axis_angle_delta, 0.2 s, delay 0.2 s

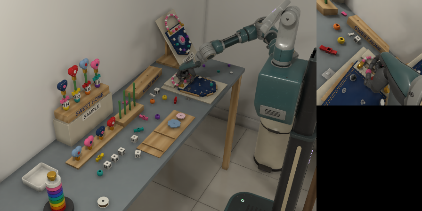R 558 -232 39, 0 0 -100, 99 11 0, 4, tips 18 33 106, 18 60 108, 6 44 67, -10 41 59, -22 41 53. Base. Camera -147 1460 1155, 38 -73 -57, -89 -46 0

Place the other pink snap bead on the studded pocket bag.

position: -0.1 -0.1 -0.8; rotation: -0.50 -0.71 0.50 0.1; gripper: 0.0; thumb: 0.0 0.2 -0.1; index: 0.0 -0.4 -0.2; middle: 0.0 0.0 0.0; ring: 0.0 0.0 0.0; little: 0.0 0.0 0.0
base: 0.0 0.0 0.0
